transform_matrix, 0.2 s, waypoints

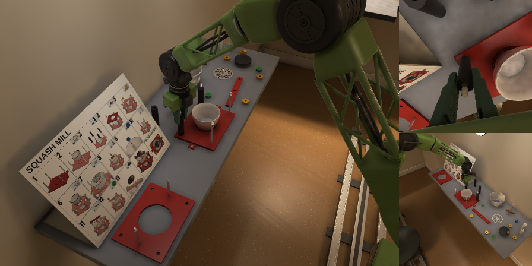R 892 -82 75, 0 0 -100, -10 -100 0, 23. Base. Camera 372 543 855, 40 -57 -72, -81 -58 1
matrix: 0.995 -0.099 0.001 0.892 -0.099 -0.995 0.003 -0.082 0.001 -0.003 -1.000 0.075; gripper: 0.023
base: 0.000 0.000 0.000

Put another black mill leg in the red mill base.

matrix: 0.995 -0.099 -0.006 0.892 -0.099 -0.995 -0.003 -0.082 -0.005 0.003 -1.000 0.074; gripper: 0.038
